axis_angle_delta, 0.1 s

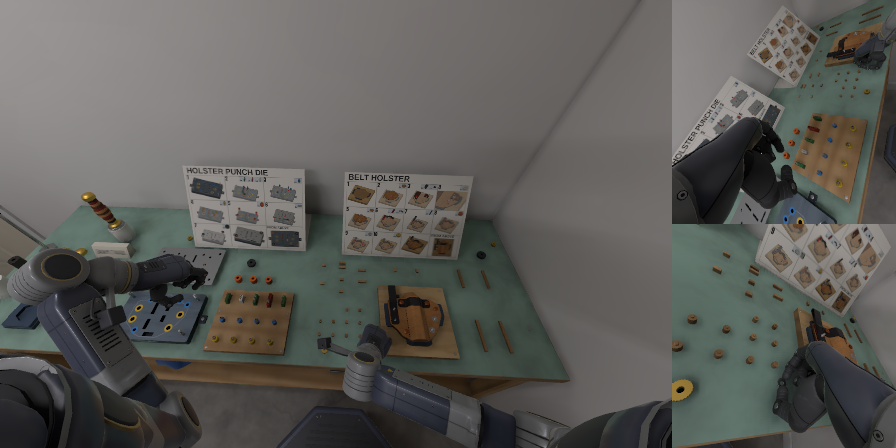R 333 -72 -5, 0 0 -100, 91 -41 0, 3, tips 17 33 106, 19 59 107, 7 44 72, -10 40 64, -21 39 57. L 359 356 233, 0 0 -100, -78 63 0, 10, tips 17 -29 107, 18 -65 108, 6 -44 74, -10 -40 66, -22 -39 59. Base. Head 3 48. Camera 111 5 769, 67 3 -74, 5 -100 0

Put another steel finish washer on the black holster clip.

right position: 0.0 0.1 -0.1; rotation: 0.15 0.78 0.61 0.3; gripper: 0.0; thumb: 0.0 0.4 -0.2; index: 0.0 -0.4 -0.2; middle: 0.0 0.0 -0.3; ring: 0.0 0.0 -0.3; little: 0.1 0.1 -0.2
left position: 0.0 0.0 0.0; gripper: 1.1; thumb: 0.0 0.0 0.0; index: 0.0 0.0 0.0; middle: 0.0 0.0 -0.1; ring: 0.0 0.0 -0.1; little: 0.0 0.0 0.0
head: 0.1 0.0
